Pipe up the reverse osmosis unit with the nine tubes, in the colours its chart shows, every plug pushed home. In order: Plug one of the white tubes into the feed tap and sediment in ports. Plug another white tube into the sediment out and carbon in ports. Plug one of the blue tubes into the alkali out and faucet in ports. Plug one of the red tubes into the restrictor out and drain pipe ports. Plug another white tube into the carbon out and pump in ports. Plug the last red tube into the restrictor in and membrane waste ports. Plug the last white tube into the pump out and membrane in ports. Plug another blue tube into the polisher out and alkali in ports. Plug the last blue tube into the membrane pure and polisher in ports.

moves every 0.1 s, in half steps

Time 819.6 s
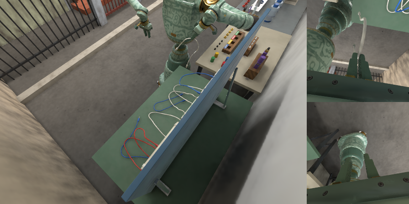C559 R478702540509599510425500566029e435623591 L559666480470590531429501429005e647640472

L388482522500526502500e383484426
L390482522500526502500e379478440
L392482522500526502500e379476454
L404486520500522502500e396472470
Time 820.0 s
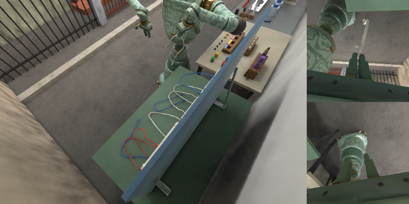C559 R477702540509599510425500566029e435623591 L537663484477590537417501445005e621636458

Re500502500 L418488517500518504500e412470483
L440490513500514504500e438478491
L462492507500508502500
R500498500 L482494502
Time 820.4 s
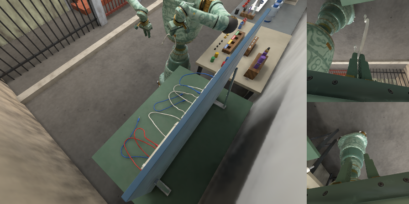C559 R477702540509599510424500566029e435623591 L525662486480590538412501452005e607631456

L496498502
hold
hold
hold
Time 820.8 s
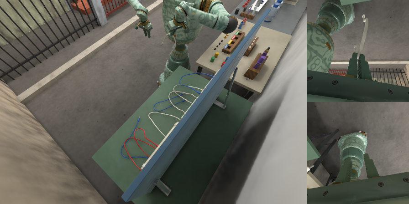C559 R477702540509599510425500566029e435623592 L525662486479590538412500452005e606631456

L500500500500502500500
hold
hold
L500498502 B501499502
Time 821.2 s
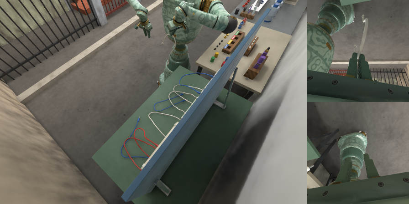C559 R477702540509599510424500566029e435623592 L525662486479590538412500452005e606631456

B503497504
B504495505
B505494506
B506493508
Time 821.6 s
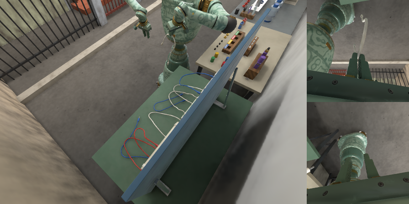C559 R475702538509599510423500564029e432623590 L524662486479590538413500451005e605631456

B507492510
B508491512
B510489514
B511487515
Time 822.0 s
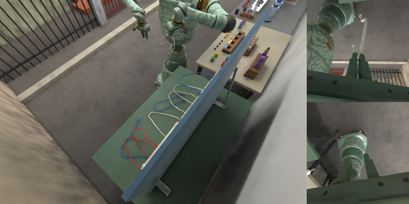C559 R471702535509599511421500561029e427623585 L522662484477590537415500448005e604631458

B512486516
B514485518
B515484520
B516483521
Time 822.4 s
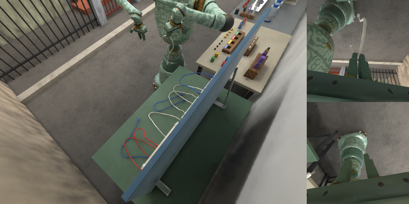C559 R465702530508599511418500557029e418623578 L518662482475590536418500443005e602631460

B517482522
B517480524
B518479525
B520478526
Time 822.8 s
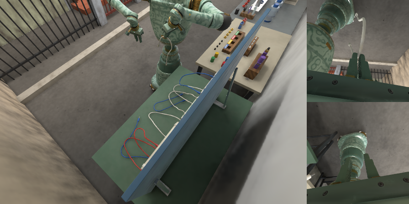C559 R457702523507599512414500551029e407623568 L514662479473590534422500437005e599631463

B521477528
B522476529
B523475530
B524474531
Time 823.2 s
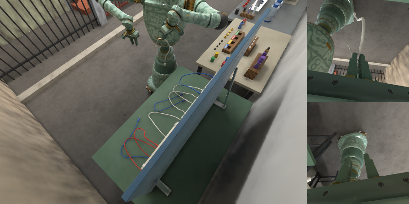C559 R449702514506599512410500543029e395623554 L509662475470590532428500431005e596631466

B524474532
B525473534
B526472535
B527471535
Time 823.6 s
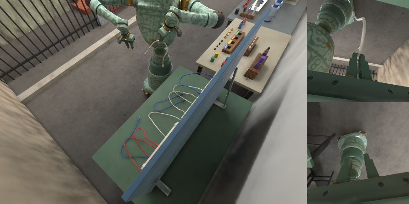C559 R440702502505599513406500534029e383623537 L504662469467590528435500424005e591631470

B527470536
B528469537
B529469538
B530469539
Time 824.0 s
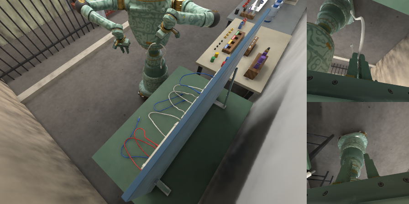C559 R432702488504599513403500523029e371623517 L499662463464590524444500417005e585631473

B530468539
B530468540
B530467540
B531467541
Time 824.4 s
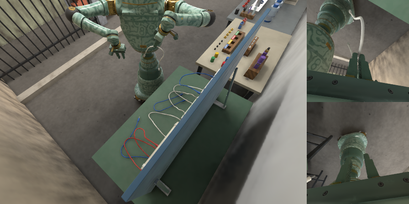C559 R425702473502599514401500511029e361623494 L495662455461590520454500411005e579631476

B532466541
B532466541
B531466542
B532466542
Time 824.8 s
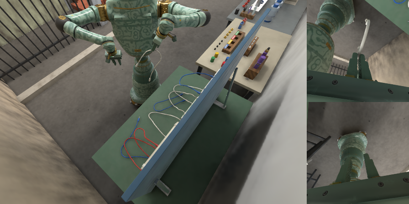C559 R419702455500599514400500499029e354623469 L491662447459590515466500406005e572631478

B532466542
B532466542
B532466542
B532466542
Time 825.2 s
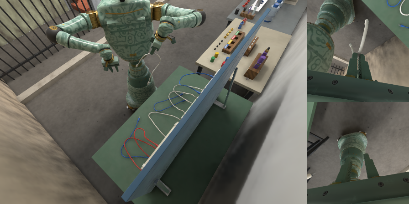C559 R416702437498599514401500486029e350623442 L488662438458590510478500402005e565631479

B532466542
B532466542
B532466542
B531466541
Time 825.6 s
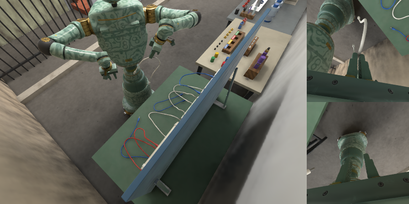C559 R416702419497599514403500474029e349623416 L487662429457590504490500400005e558631479

B531467540
B531467540
B530467540
B529468539
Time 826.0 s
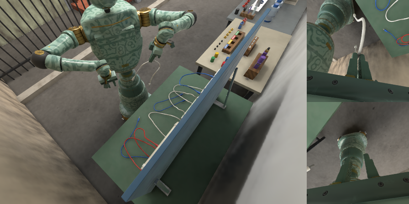C559 R417702402495599513407500463029e351623390 L486662420456590499502500400005e551631478

B529469539
B529469538
B528470537
B527471536
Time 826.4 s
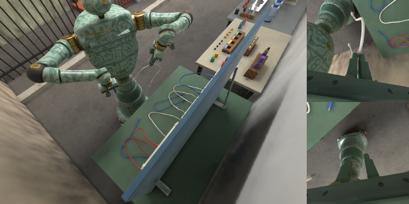C559 R420702386494599513412500452029e356623367 L487662412457590494514500401005e545631477

B527471535
B526472534
B525473533
B525473532
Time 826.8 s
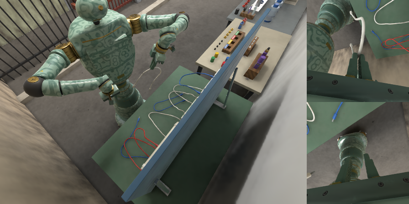C559 R424702372492599512417500444029e363623346 L488662404458590490523500403005e539631475

B524474532
B522475530
B521476529
B521478528
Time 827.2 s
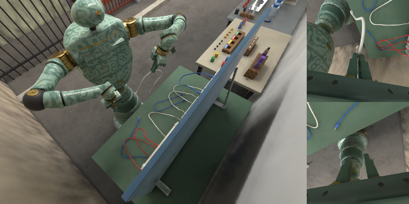C559 R429702360491599511423500437029e370623329 L490662398459590486532500405005e534631473

B520479526
B519479525
B518480524
B516482522
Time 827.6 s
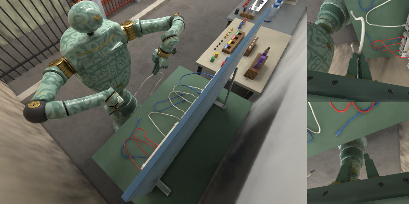C559 R434702351491599510428500431029e378623315 L492662393460590483539500408005e530631471

B515483520
B515484519
B514485518
B512487516
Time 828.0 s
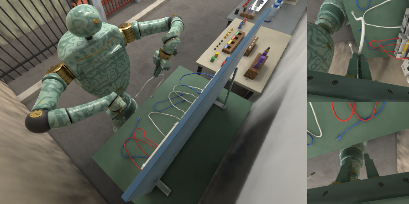C559 R439702344490599510432500427029e384623304 L494662389461590481544500410005e528631469

B510488515
B509489513
B509490511
B508492510
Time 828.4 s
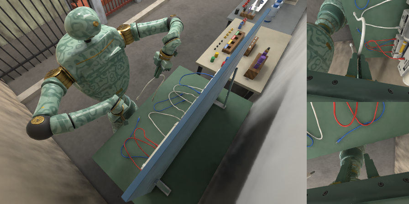C559 R441702339490599509434500425029e389623297 L495662387462590479547500412005e526631468

B506493509
B505494507
B503496505
B502498503
